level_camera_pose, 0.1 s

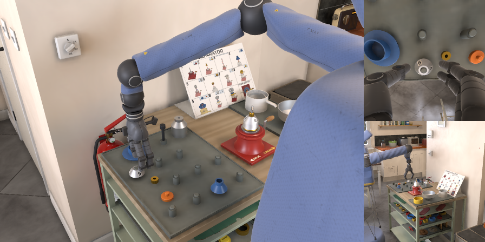R -178 768 1031, 1 100 0, 48 -1 -87, 66, tips 0 -45 177, 15 44 178, -15 44 178. Base. Camera 849, -1 51 86, 100 3 0
R455692508501600500548499413066t500500500i500500500m500500500 B500500500

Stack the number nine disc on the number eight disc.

R452693507500600500548500412067m500501500
